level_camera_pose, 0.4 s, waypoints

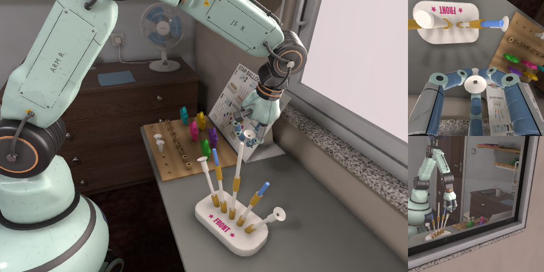R 133 391 581, -16 97 18, -20 -21 96, 11, tips 0 -15 147, 12 6 146, -11 6 146. Base. Camera 652, 2 56 83, 100 -3 0
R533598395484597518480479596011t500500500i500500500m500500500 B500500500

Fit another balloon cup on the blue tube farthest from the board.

R543590357480595522481474594000t500510495i490492494m508494495
